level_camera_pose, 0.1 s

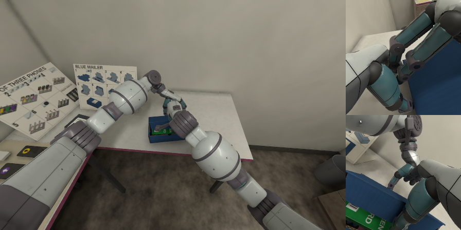R -1 539 492, -4 93 35, -10 -35 93, 119, tips 21 -14 152, 30 128 154, 6 129 155. L 10 591 564, 4 94 -34, -98 -2 -19, 80, tips 20 -8 153, 29 -109 155, 6 -108 155. Base. Head -2 47. Camera 652, 0 73 69, 100 0 0
R500635373496593535490465593119t500500500i500500500m500500500 L502648391504594466402498481080t500500500i500500500m500500500 B500500500 E500500

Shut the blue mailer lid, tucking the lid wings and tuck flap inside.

R500635371494588547490453587116t500506502i500501501 L503648391504594466402498481081t503501500i501500500
